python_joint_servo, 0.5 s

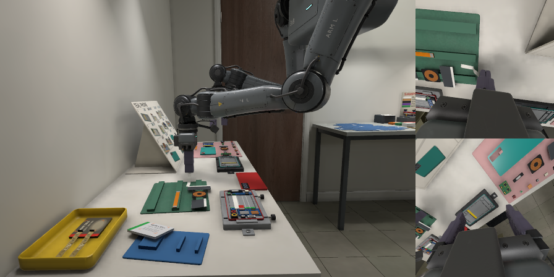R joints -14 7 -6 127 13 -112 25, 329 -250 163, 0 0 -100, -50 -87 0, 94. L joints 13 -7 -34 75 7 -91 25, 443 -2 42, 0 3 -100, -6 -100 -3, 0. Torso joints 559. Base. Camera 377 775 273, 0 -99 -17, -100 0 -3
right.servo_j([-0.253, 0.121, -0.098, 2.211, 0.234, -1.958, 0.432])
right.gripper.move(0.094)
left.servo_j([0.227, -0.119, -0.597, 1.315, 0.116, -1.587, 0.431])
left.gripper.move(0.000)
torso.move(0.559)
base.move(0.000, 0.000, 0.000)

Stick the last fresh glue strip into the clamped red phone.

right.servo_j([-0.254, 0.121, -0.098, 2.211, 0.234, -1.958, 0.433])
left.servo_j([0.124, -0.027, -0.571, 1.567, 0.114, -1.703, 0.407])
